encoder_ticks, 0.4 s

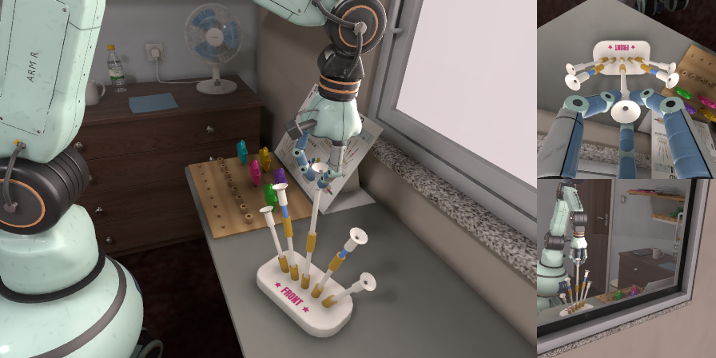R joints 48 10 99 8 69 -102, 304 -313 329, -2 6 -100, 62 78 3, 11, tips 0 -16 146, 11 6 146, -10 7 146. Torso joints 258. Base. Camera -148 -546 652, 66 51 -56, 62 -78 3
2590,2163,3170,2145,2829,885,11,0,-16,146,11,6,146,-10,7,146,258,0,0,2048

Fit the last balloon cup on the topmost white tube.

2589,2168,3180,2145,2814,884,0,0,-7,142,3,0,141,-2,1,142,258,0,0,2048
